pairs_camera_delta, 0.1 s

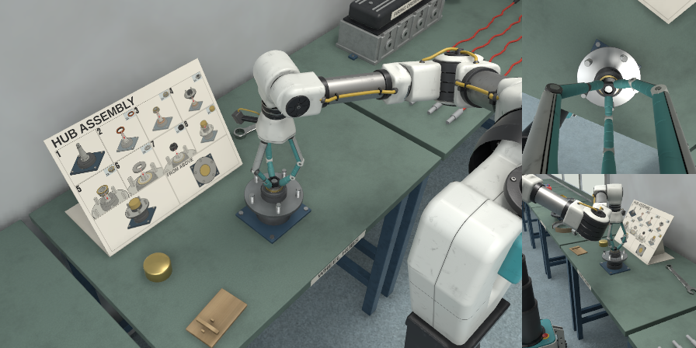R 31 13 1270, 0 69 72, 71 -51 49, 20, tips 0 -17 199, 14 7 199, -14 8 199. Base. Camera 1043, 0 -70 -72

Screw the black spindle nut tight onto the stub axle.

position x=+0 y=-1 z=+0 rotation rx=+0.0 ry=+0.0 rz=-0.1 grip=+4 thumb thumb_x=+0 thumb_y=-2 thumb_z=-1 index index_x=+2 index_y=+1 index_z=-1 middle middle_x=-2 middle_y=+1 middle_z=-1 | base forward=+0 left=+0 turn_left=+0.0
